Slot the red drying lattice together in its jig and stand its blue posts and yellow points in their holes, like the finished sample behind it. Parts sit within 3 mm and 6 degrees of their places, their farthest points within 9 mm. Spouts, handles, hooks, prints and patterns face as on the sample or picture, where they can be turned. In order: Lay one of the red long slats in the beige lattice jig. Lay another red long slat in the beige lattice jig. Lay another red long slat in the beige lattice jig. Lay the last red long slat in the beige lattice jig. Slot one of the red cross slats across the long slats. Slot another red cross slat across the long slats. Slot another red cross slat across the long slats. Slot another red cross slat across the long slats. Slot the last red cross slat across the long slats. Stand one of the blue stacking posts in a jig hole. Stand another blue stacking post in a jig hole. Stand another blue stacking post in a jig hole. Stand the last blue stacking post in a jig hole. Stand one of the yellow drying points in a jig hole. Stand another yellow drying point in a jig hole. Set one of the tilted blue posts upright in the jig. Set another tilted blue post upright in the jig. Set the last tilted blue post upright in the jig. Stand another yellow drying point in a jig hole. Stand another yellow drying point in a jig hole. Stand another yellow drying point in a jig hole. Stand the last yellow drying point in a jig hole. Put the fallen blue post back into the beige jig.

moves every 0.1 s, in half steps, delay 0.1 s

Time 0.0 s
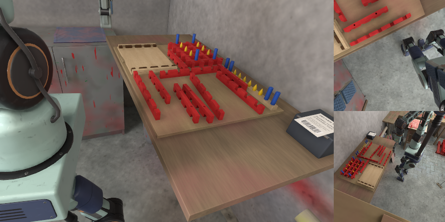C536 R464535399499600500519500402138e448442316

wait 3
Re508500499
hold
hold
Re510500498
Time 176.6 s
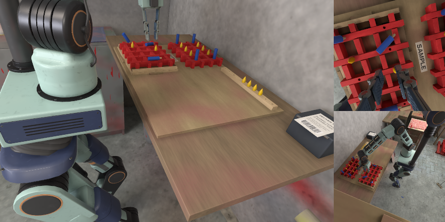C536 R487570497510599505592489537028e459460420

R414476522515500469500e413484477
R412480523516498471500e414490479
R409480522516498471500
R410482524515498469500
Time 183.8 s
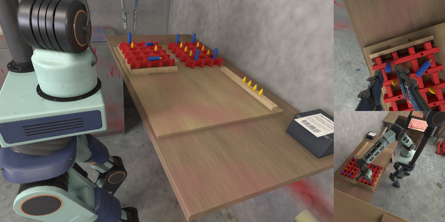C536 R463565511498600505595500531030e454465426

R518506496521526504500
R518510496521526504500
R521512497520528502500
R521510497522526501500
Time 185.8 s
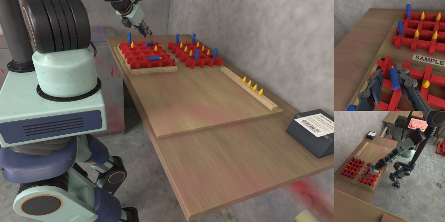C536 R484575508544567560581500441030e418463417

R500506500
hold
hold
R501508497
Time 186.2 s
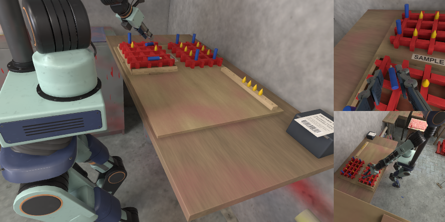C536 R484576507545567560580500440030e417465419

R503516497
R504522498500502500500
R502522499
R500520500
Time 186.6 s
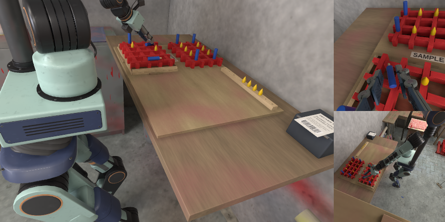C536 R485580507545567559580500439030e417466421

R500514500
R500508500
hold
hold
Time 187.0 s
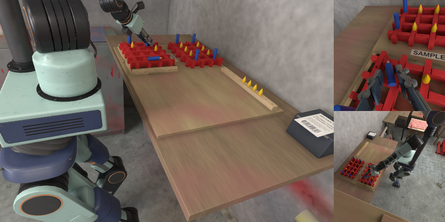C536 R485582507546566559580500439030e417468423

R500500500501500502470
hold
R500500500
hold
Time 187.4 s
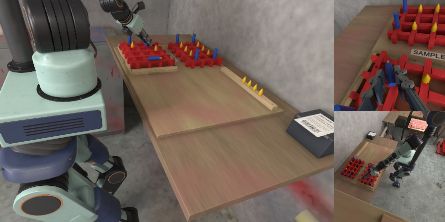C536 R485582507545567559580500439016e418468423

hold
hold
R500498500
R500490500
R500480500498502501500
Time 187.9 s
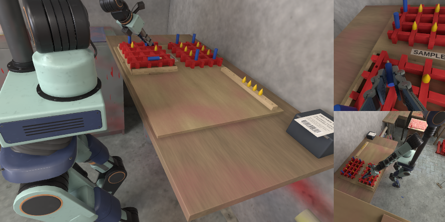C536 R484582507545567559580500439015e418468423

R499480503497508512500
R495484509495516524500
R498488510495522528500
R495488509495522528500
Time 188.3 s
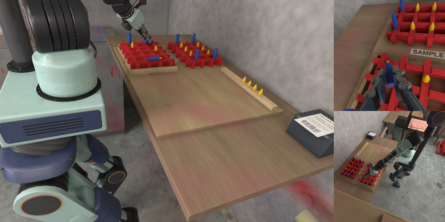C536 R484578508542572555575506434015e420464420

R495488509495522528500
R500488509493522529500
R500488511493522529500
R500490511495522528500
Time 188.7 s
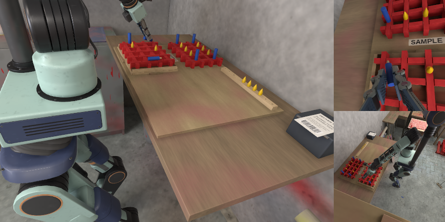C536 R483576510534583545560518422015e425463420

R500490509495522528500
R501490508495522528500
R501490508495522528500
R504492509495520528500
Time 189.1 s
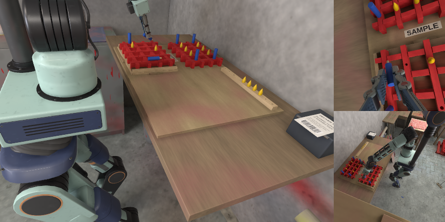C536 R483574512522590536541525412015e431463422

R504494509496522530500
R504494509496522530500
R505494507495522528500
R505496507495522528500
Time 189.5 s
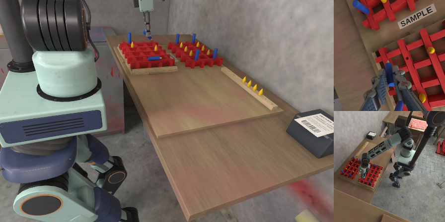C536 R484572514507595530520528406015e439465426

R506498508495522528500
R506498508495522528500
R505498507495522528500e534522522
R507500506495522528500e536524522
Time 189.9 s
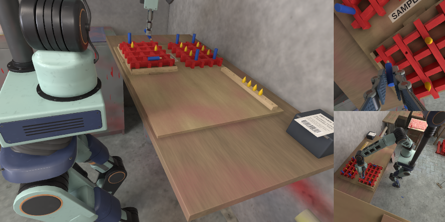C536 R485571516491596526498526404015e446469431

R509500505496522530500e539522520
R509502505496522530500e542522516
R509504505495522528500
R506504504495522528500
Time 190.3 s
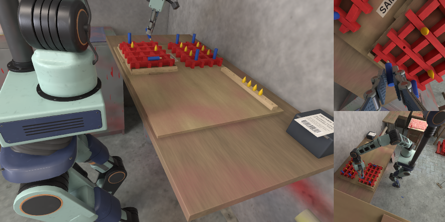C536 R487571517474593525477519405015e454474435

R506504504495522528500
R508504503495522528500
R508506503495522528500
R507504501495520528500
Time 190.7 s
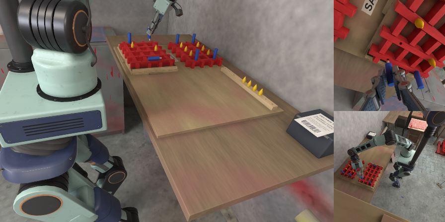C536 R488572518459587527458508409015e463479437

R504504500497512519500
hold
hold
hold
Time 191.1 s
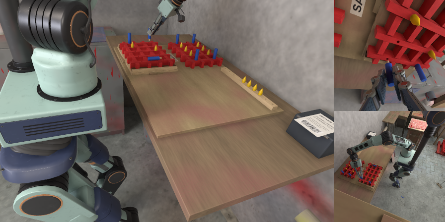C536 R489572518450582529449500414015e469482438

hold
hold
R499504503
R498508505
R497508503
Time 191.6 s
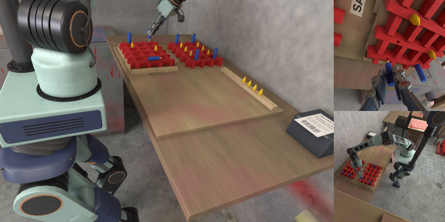C536 R489573519450582529449500414015e469482438

R498506501
R500508500
R500512500
R500512500
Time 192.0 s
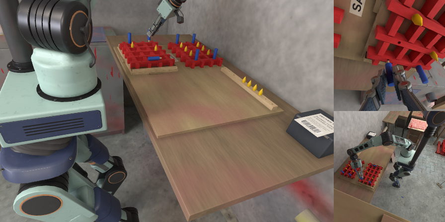C536 R489574519450582529449500414015e469483439

R502512499
R502514499
R500514500
R500510500
